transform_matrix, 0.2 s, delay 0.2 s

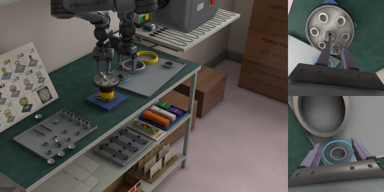R 409 -167 66, -1 0 -100, -100 2 1, 84. L 370 79 143, 0 0 -100, 89 45 0, 33. Base. Camera -791 1467 1125, 47 -71 -53, -82 -57 4
right matrix: -0.025 -1.000 -0.008 0.409 -1.000 0.025 0.003 -0.167 -0.003 0.008 -1.000 0.066; gripper: 0.084
left matrix: -0.455 0.891 0.000 0.370 0.891 0.455 0.002 0.079 0.001 0.001 -1.000 0.143; gripper: 0.033
base: 0.000 0.000 0.000

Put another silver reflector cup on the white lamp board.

left matrix: -0.455 0.890 0.000 0.371 0.890 0.455 0.001 0.082 0.001 0.001 -1.000 0.166
